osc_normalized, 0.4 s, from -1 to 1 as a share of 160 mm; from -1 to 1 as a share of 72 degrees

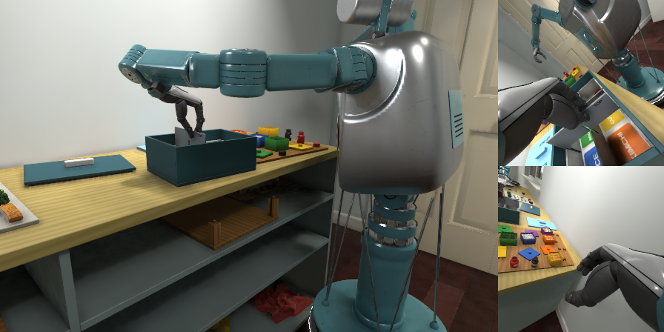R 499 -372 1042, -5 32 -95, 81 57 15, 48, tips 15 15 124, 21 78 126, 4 78 125. L 415 471 920, -3 -17 -99, 13 98 -17, 0, tips 15 -42 123, 24 -53 126, 7 -53 125. Base. Camera -266 1022 1068, 63 -73 -27, -75 -66 2

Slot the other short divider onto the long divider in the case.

[0.000, 0.000, 0.000, 0.000, 0.000, 0.000, -0.01, 0.000, 0.000, 0.000, 0.000, 0.000, 0.000, 0.000, 0.000, 0.000, 0.000, 0.000, -0.049, 0.000, 0.000, 0.000, 1.00, -0.001, 0.001, 0.006, -0.005, 0.005, -0.006, 0.000, 0.000, 0.000, 0.000, 0.000, 0.000]
